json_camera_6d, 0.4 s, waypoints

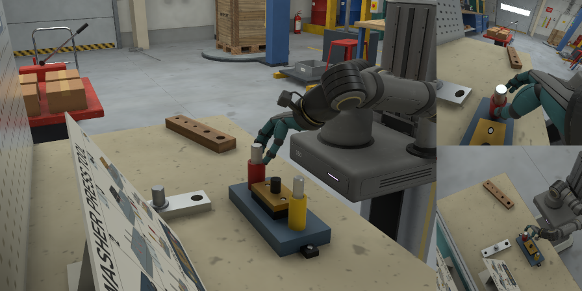R 91 15 833, -49 84 26, -15 -37 92, 45, tips 13 11 105, 20 68 106, 6 68 105. Base. Camera 442, -3 -92 -38
{"arm": {"position": [0.091, 0.015, 0.833], "rotation": [-0.861, -0.407, -0.305, -0.151, -0.368, 0.917], "gripper": 0.045, "thumb": [0.013, 0.011, 0.105], "index": [0.020, 0.068, 0.106], "middle": [0.006, 0.068, 0.105]}, "base": [0.000, 0.000, 0.000]}

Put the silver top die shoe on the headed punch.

{"arm": {"position": [0.013, 0.009, 0.820], "rotation": [-0.870, -0.359, -0.338, -0.202, -0.366, 0.908], "gripper": 0.068, "thumb": [0.013, -0.001, 0.105], "index": [0.020, 0.079, 0.105], "middle": [0.006, 0.080, 0.105]}, "base": [0.000, 0.000, 0.000]}
